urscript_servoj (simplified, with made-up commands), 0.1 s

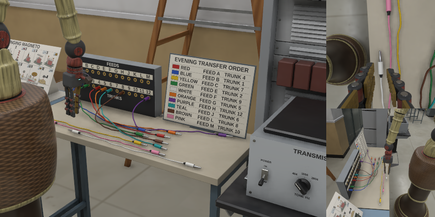R joints -12 15 50 102 33 14 -118, 428 125 108, -2 13 -99, 99 14 0, 23. Torso joints 425. Base. Camera -649 -1320 803, 70 61 -36, 65 -76 -1
servoj([-0.2125, 0.2624, 0.8713, 1.7876, 0.5768, 0.2494, -2.0649])
rq_move(211)
set_torso([0.425])
set_base([0.000, 0.000, 0.0000])

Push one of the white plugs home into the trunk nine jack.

servoj([-0.2066, 0.2695, 0.8917, 1.7680, 0.5909, 0.2436, -2.0859])
set_base([0.000, 0.000, -0.0004])
